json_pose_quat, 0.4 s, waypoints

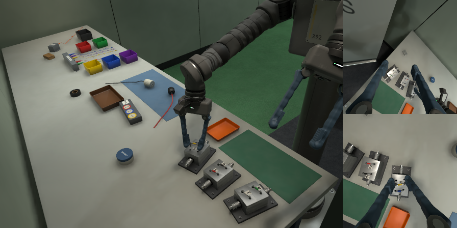R 712 -142 84, 23 11 -97, 41 -91 0, 31. L 719 168 320, 61 -6 -79, 34 -88 33, 70. Camera 1127 309 667, -48 -64 -59, -74 66 -11
{"right": {"position": [0.712, -0.142, 0.084], "rotation": [0.029, -0.970, -0.208, -0.125], "gripper": 0.031}, "left": {"position": [0.719, 0.168, 0.320], "rotation": [0.108, 0.920, 0.221, 0.307], "gripper": 0.070}}

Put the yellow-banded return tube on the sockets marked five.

{"right": {"position": [0.719, -0.138, 0.072], "rotation": [0.024, -0.969, -0.209, -0.131], "gripper": 0.000}, "left": {"rotation": [0.107, 0.920, 0.220, 0.306]}}
